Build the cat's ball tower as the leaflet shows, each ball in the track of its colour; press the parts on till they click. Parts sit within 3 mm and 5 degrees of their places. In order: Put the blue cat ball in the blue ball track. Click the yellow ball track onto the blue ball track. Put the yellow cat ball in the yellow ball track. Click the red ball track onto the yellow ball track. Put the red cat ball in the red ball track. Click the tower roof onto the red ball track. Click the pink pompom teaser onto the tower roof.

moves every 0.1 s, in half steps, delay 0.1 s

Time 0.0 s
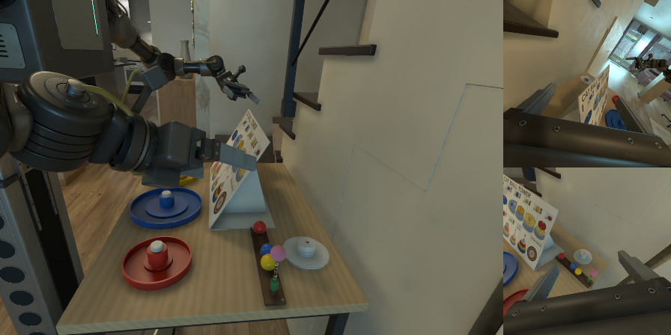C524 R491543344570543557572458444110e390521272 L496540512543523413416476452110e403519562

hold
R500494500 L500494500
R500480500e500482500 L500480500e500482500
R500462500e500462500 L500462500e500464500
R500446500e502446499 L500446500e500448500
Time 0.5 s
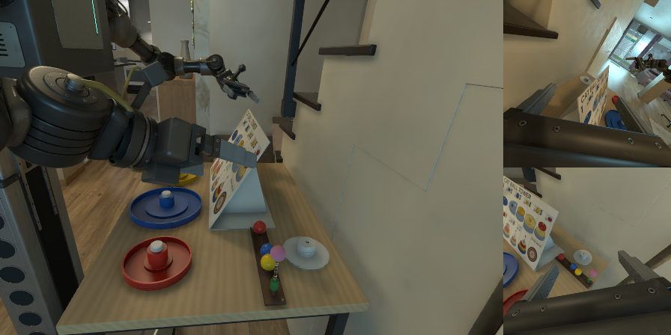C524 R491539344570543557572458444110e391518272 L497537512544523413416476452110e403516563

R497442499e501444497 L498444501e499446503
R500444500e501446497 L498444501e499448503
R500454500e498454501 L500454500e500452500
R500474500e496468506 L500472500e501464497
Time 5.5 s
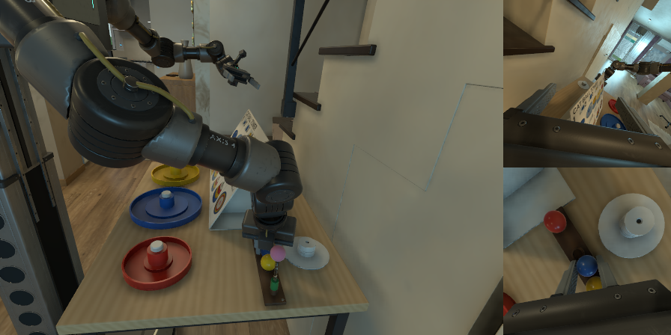C524 R516611374508594533597500477034e461519328 L496526512543523413416476452110e403504562

R500500500
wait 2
R498488501
R493476503
R468462511502502499500
R440458521
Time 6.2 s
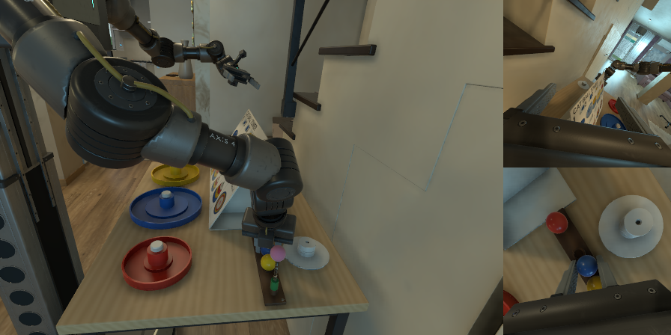C524 R515608375508594533597500477034e459519324 L497526513543523413416476452110e403504562

R409464532504504500500
R393472539504506500500
R383484543506508500500
R384488545506508500500e429538467
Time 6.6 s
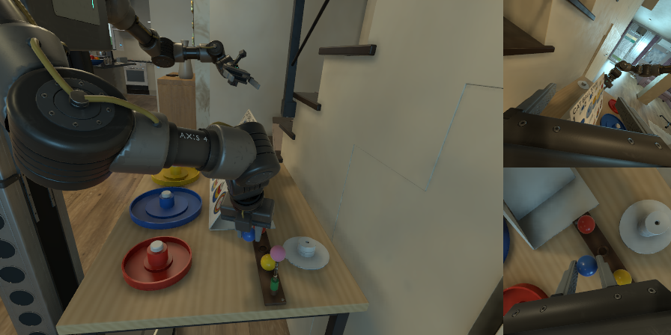C524 R502602380509594534597500475034e451523316 L496525512543523413416476452110e403504562

R384492545506508500500
R384494545506508500500
R382496544506508500500
R382496544506508500500
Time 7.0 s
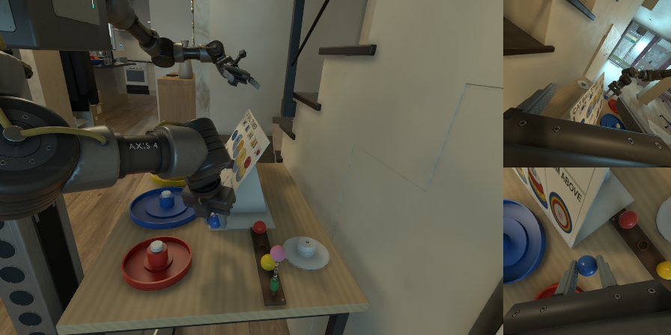C524 R480600388512592537595500470034e439529311 L496526512543523413416476452110e403504562

R384494545506508498500
R386494544506508498500
R384496545506508498500
R386498544506506500500e409534501
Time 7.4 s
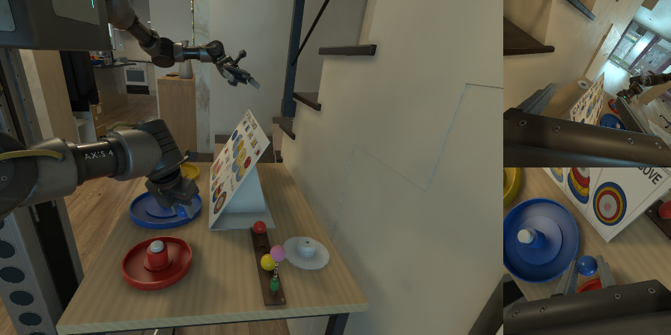C524 R456599398515591540593500464034e423537309 L496526512543523413416476452110e403504562

R393500541506506500500
R408502535
R432506524502504499500
R459508515
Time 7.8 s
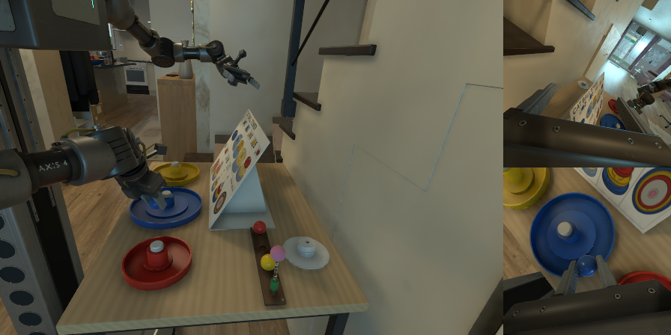C524 R437599405517589542592501461034e407541310 L496525512543523413416476452110e403504562

R481508506
R493506503
R498504501
R500504500
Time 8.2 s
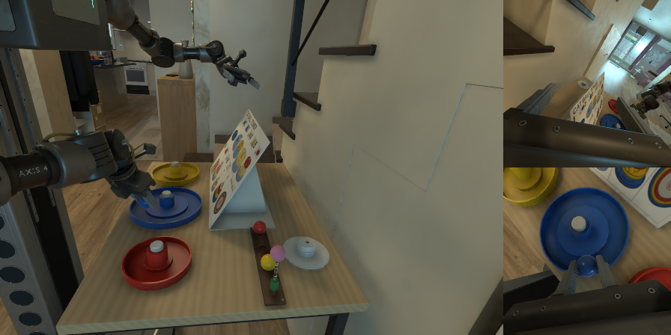C524 R433601406518589542592501460034e404542310 L496526512543523413416476452110e403504562

hold
hold
hold
R500510500
R499524498499498498500
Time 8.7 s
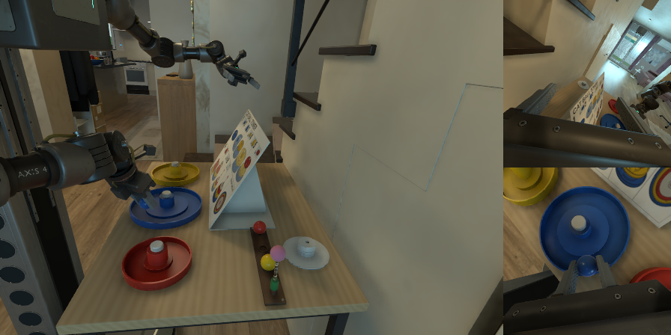C524 R433601406518589542592501460034e404542310 L496526512543523413416476452110e403504562

R498540496
R500548496
R499544498
R499530498501500497510
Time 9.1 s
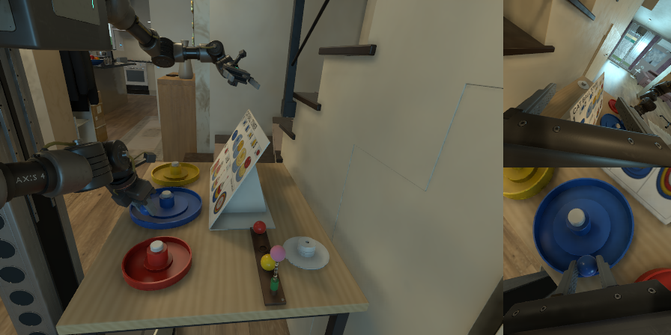C524 R433609406518589542592500461034e402543311 L496525512543523413416476452110e403504562

R499516498
R499508498500500500500
hold
hold
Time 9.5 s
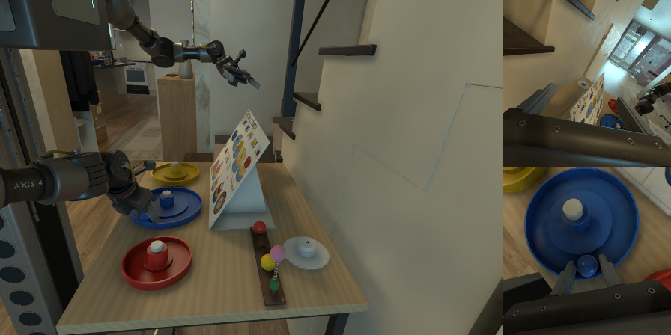C524 R432612406518589542592499461044e402543311 L496526512543523413416476452110e403504562

hold
hold
hold
R500486500
R499470503
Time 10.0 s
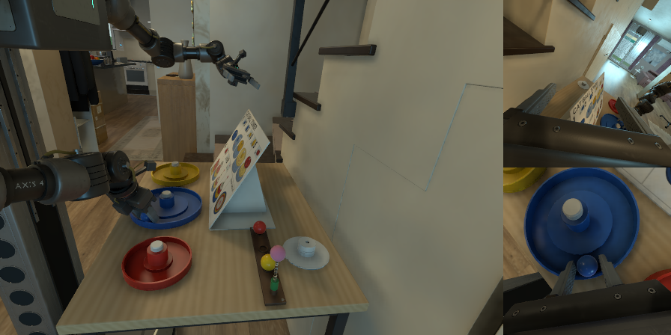C524 R433612406518589542592500461044e402543311 L496526512543523413416476452110e403504562

R501444517
R499428539502498499518e515510526
R501424574504492498500e525524559
R500436602506486498500e534532590
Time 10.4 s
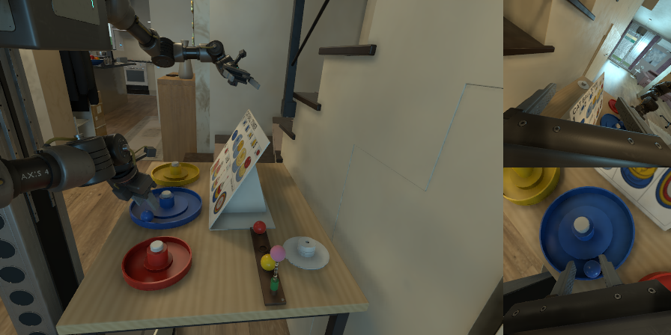C524 R432600412518588543593500462049e405544315 L496525512543523413416476452110e403504562

R500454622506482500500e539534612
R498470629508480499500e537528619
R499480631508480499500e533522619
R496486630508482499500e531514613
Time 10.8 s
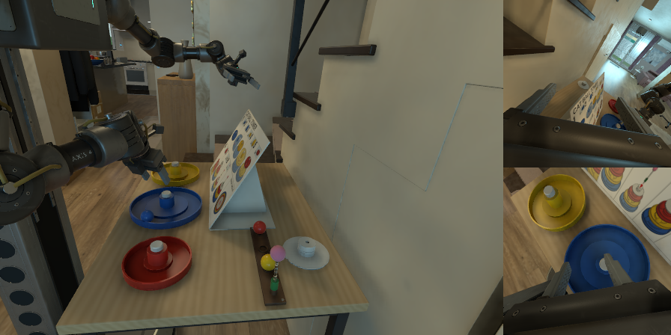C524 R433593436513586549597500474062e412550336 L496526513543523413416476452110e403504562

R497488632508482499500e531506613
R496490630508482499500e531498609
R497494632508480499500e533492608
R498502629508482499500e533486603
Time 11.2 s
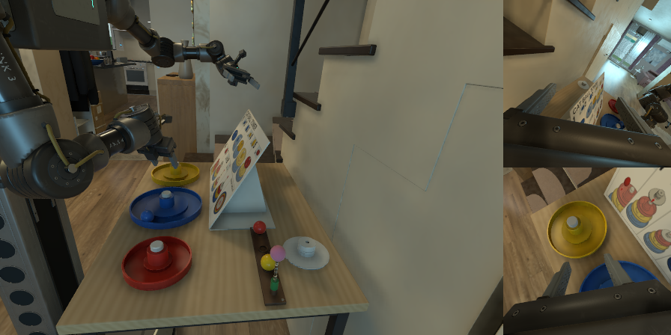C524 R432591457509584554599500484062e416550352 L496525512543523413416476452110e403504562

R498514618508484499500
R498524603506488500500e545474581
R500530572504492500500e539476557
R502530540
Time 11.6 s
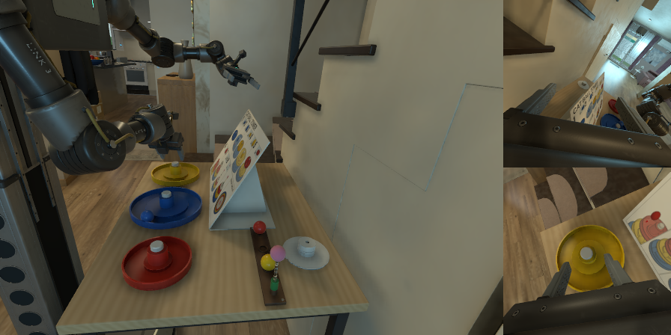C524 R432595481503581558600500494062e425546373 L496526513543523413416476452110e403504562

R502524514502500499500
R500514504
hold
hold
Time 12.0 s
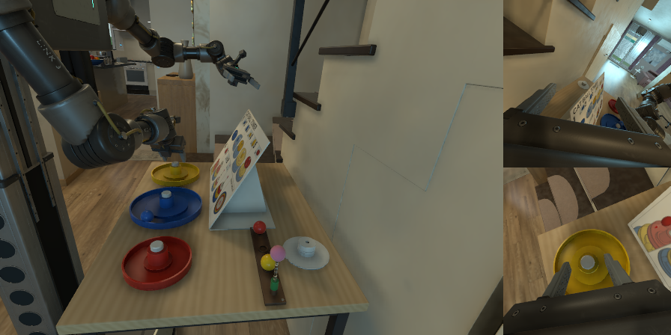C524 R432598483503581559600500495062e426545375 L496525512543523413416476452110e403504562

hold
hold
Re511496500
Re531488502
Re549478503
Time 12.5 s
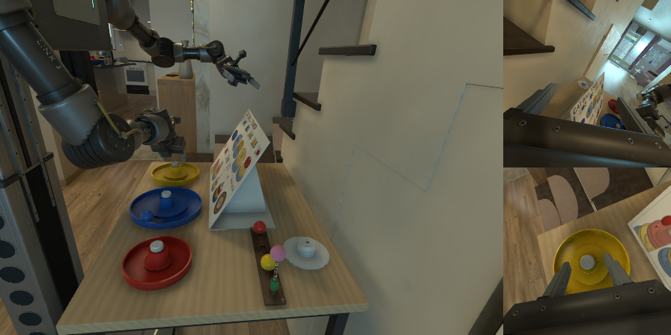C524 R432598483504581559600500494062e428544375 L496526513543523413416476452110e403504562

Re555472507
R500506500e551472509
R500518500e537478510
R499534503
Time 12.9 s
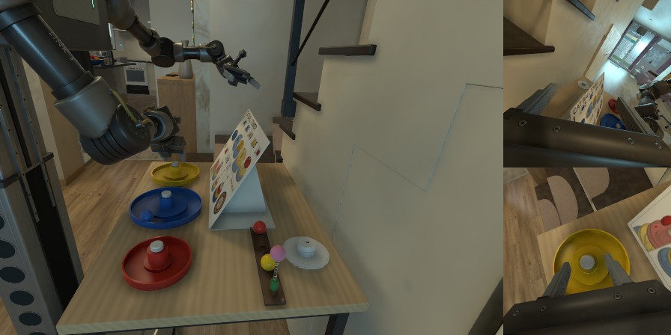C524 R432599483504581559600500494062e437539376 L497526513543523413416476452110e403504562

R499550507
R498556512
R501548513
R501530513500500500460
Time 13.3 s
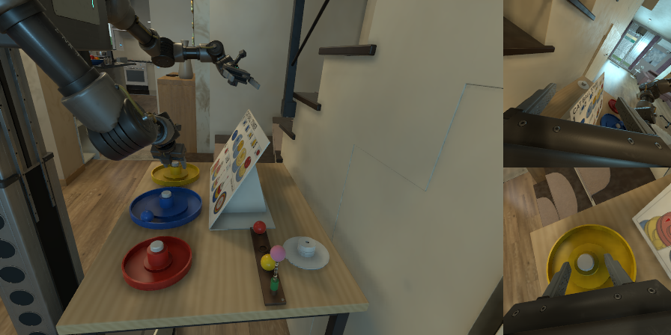C524 R432608484503581559600500494062e435539380 L496525512543523413416476452110e403504562

R500514506500500500460
R499506503500500500460
R500502500500500500460
R500502500500500500460
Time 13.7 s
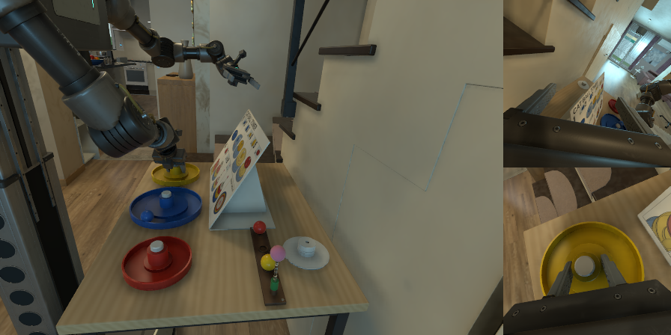C524 R432611486503581559600500494042e435539382 L496526513543523413416476452110e403504562

R500502500500500500490
R500502500500500500490
R500502500500500500490
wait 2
R499490498
R500474496
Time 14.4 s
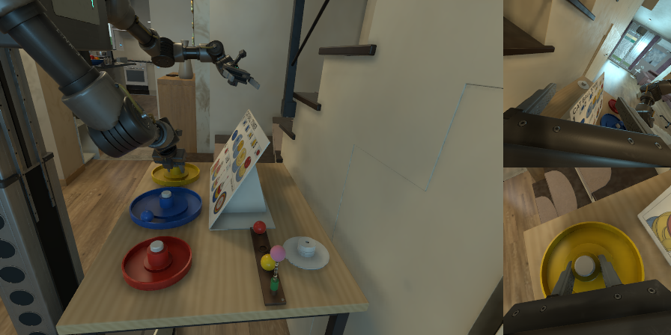C524 R432611486503581559600500494042e435539382 L496525512543523413416476452110e403504562

R502444488500502500500
R505422472500506500500
R510416441500512500500e519508431
R514426416500518500500e512514410
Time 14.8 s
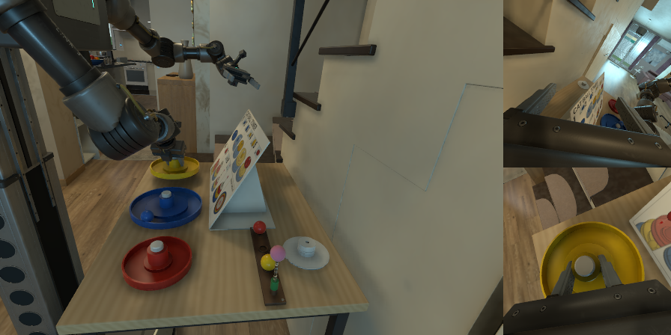C524 R433598481506581558600500491042e439539374 L496526513543522413416476452110e403504562

R518446393500520500500e504516392
R520464383500522500500e501512384
R519482377500522500500e497506380
R521492376500522500500e493500377
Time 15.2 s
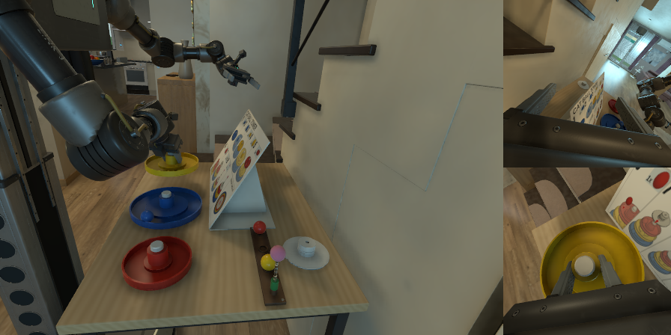C524 R436590460514581557597500477042e439541353 L496525512543523413416476452110e403504562

R520498374500522500500
R519500377500522500500
R516502385500518500500
R514504401500514500500
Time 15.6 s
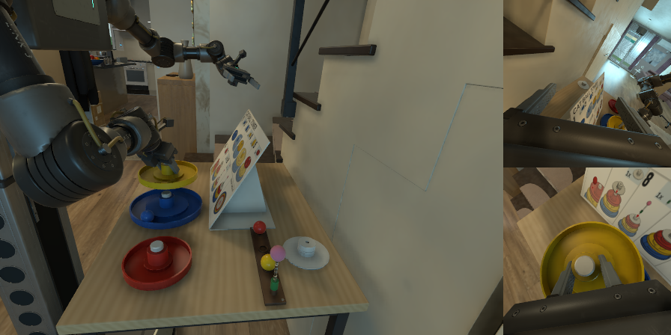C524 R440590437521581555593500464042e437539331 L496525512543523413416476452110e403504562

R511506428500508500500
R507508456
R503510481
R501510493
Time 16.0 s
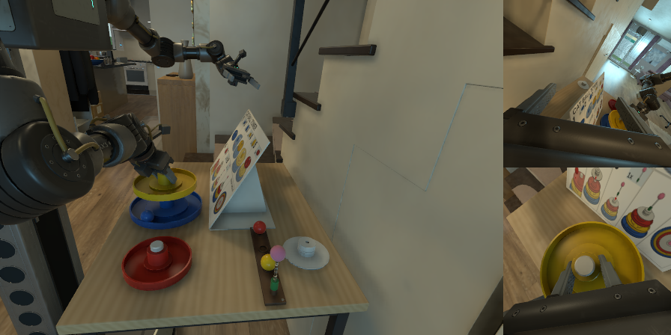C524 R441591427523581554592500461042e435537321 L496525512543523413416476452110e403504562

hold
R499502498
hold
hold
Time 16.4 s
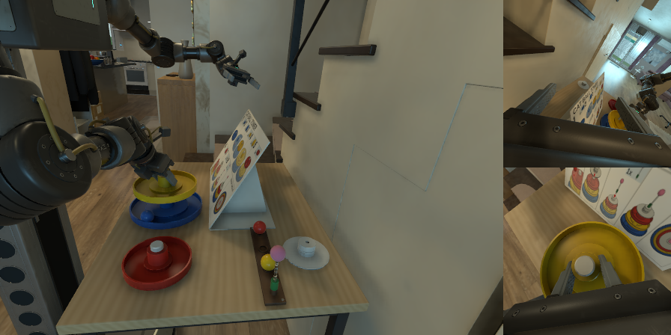C524 R441592426523581554592500461042e435537320 L496526512543523413416476452110e403504562

R498508501
R497518499502502499500
R497524499
R499524498
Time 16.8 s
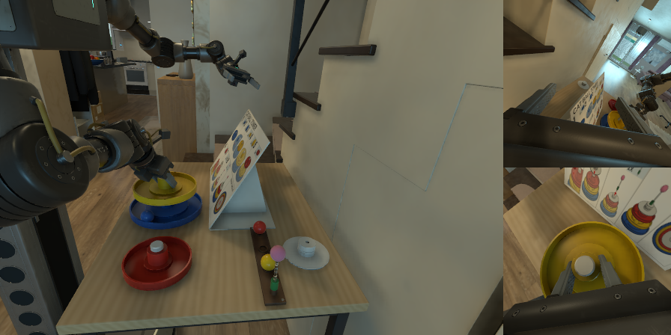C524 R441595426523581554592500460042e433538320 L496526513543523413416476452110e403504562

R500526500500500500500
R500530500
R500530500498500501500
R499530498496500502500
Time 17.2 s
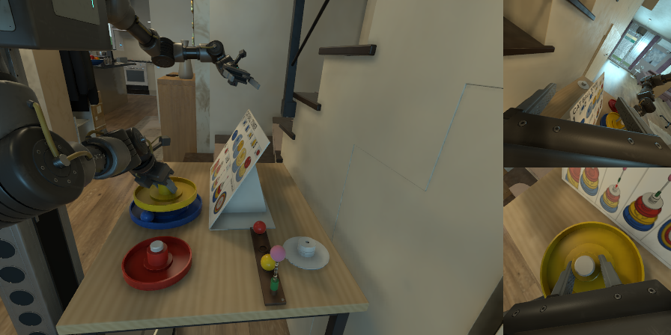C524 R441599426524581554592500460042e432538321 L496525512543523413416476452110e403504562

R499532498
R499528498
R498512496500500500500
R498494496504500498500
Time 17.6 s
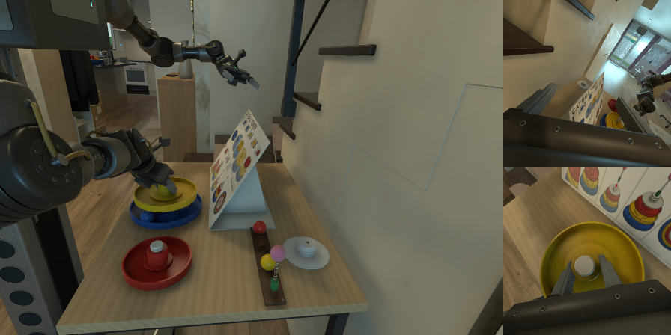C524 R441599426524580555592500460042e432538321 L496526512543523413416476452110e403504562

R498492496
R498490496
hold
hold
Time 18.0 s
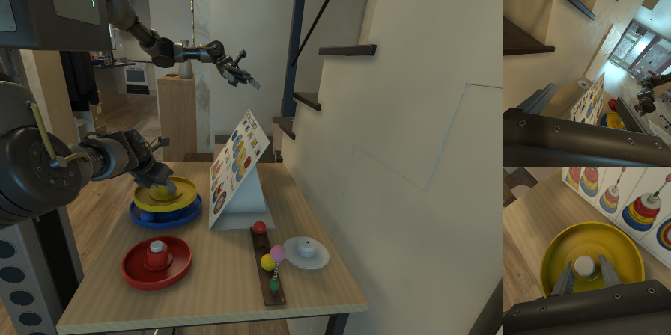C524 R441598426524580556592500460042e431538320 L497526512543523413416476452110e403504563

hold
hold
hold
hold
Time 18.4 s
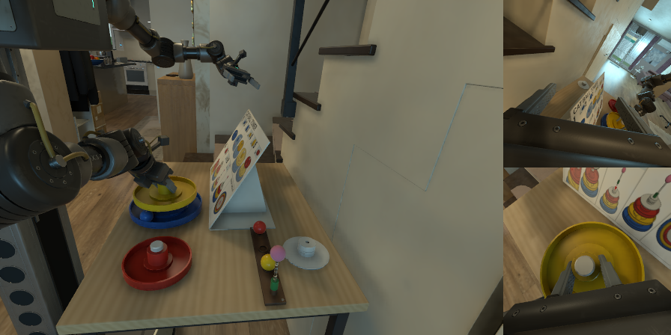C524 R441598426524580556592500460042e431538319 L497526513543523413416476452110e403504562

R497500499
R498504501498500501500
R501506502
R503504503496500502516
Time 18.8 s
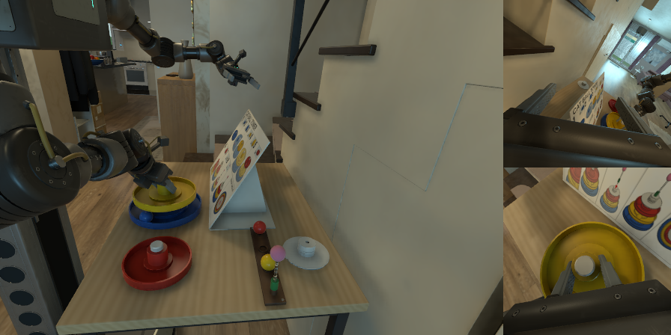C524 R441599426524580555592500460042e431538320 L496525512543523413416476452110e403504562

hold
hold
R499502498
hold
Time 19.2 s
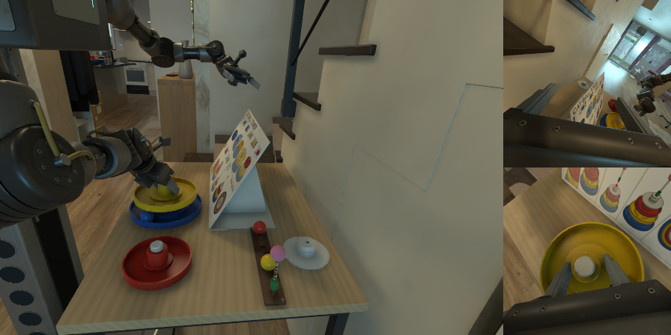C524 R441599426523581554592500460058e432538321 L496526512543523413416476452110e403504562

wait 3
R498490496
R497474493
R496444486
R500422480
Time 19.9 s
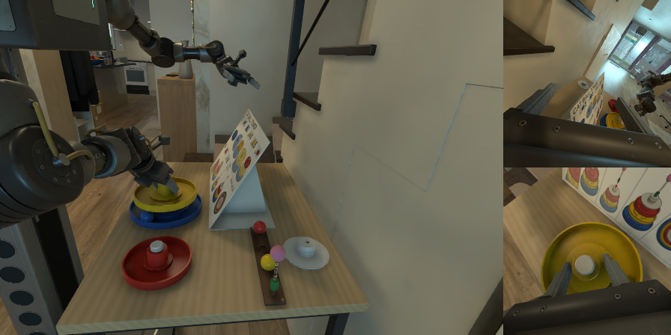C524 R441597426523581554592500460058e432538320 L496526513543523413416476452110e403504562

R522414465
R545426448500502500496
R562450441500512500500
R563476443501524502500
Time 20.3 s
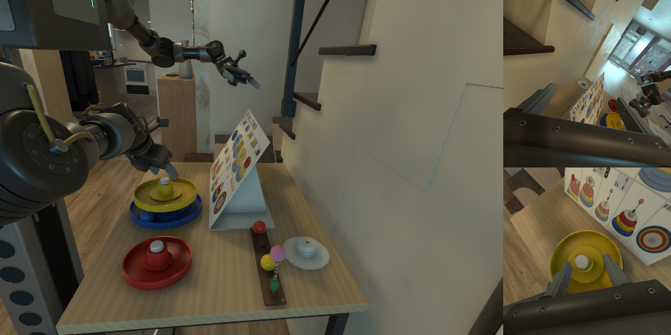C524 R444583420524580554592500460058e439531314 L496525513543523413416476452110e403504562

R562494447501534502500
R564502447500540500500
R573510441498542501500
R582516433498542501500
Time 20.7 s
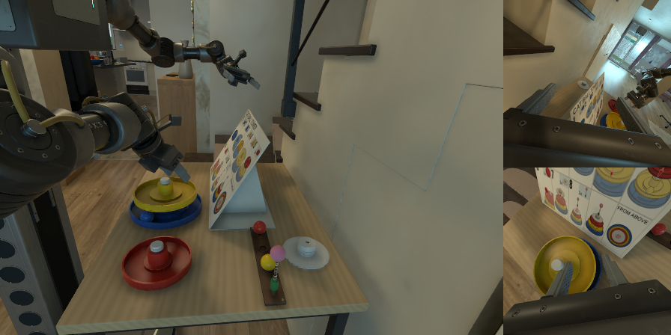C524 R457580408535581548580501441054e439526305 L496525512543523413416476452110e403504562

R592520426500542500500
R596524420499542498500
R598524419499542498500
R596524420499542498500
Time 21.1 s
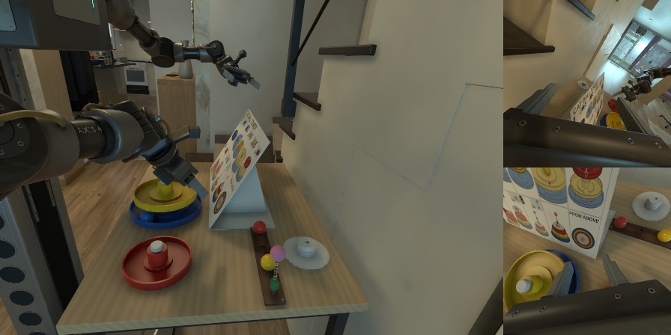C524 R475584394546581536561500421054e437522299 L497526512543523413416476452110e403504562

R592524424500542500500
R588522426500542500500
R579520434500542500500
R566520441500542500500
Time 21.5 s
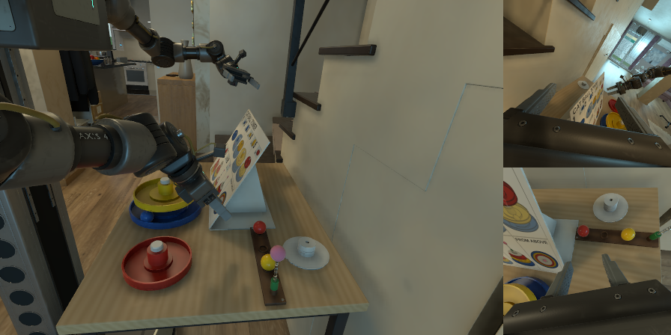C524 R490588381553581524541500409054e437521298 L496525512543523413416476452110e403504562

R561518448500540500500
R559518449498536501500
R562524452498522501500
R563528454
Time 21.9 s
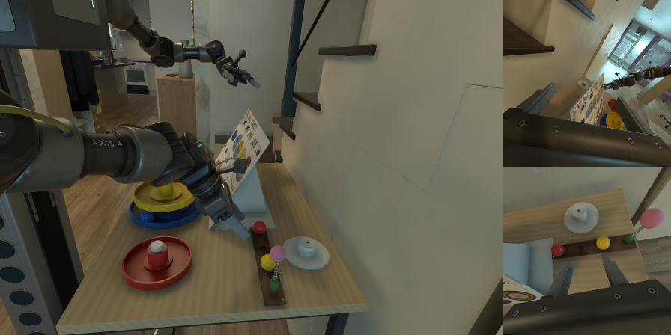C524 R503592370558581509514500401054e439522301 L496525512543523413416476452110e403504562

R552528463499502498500
R534520477
R516514491
R506508500
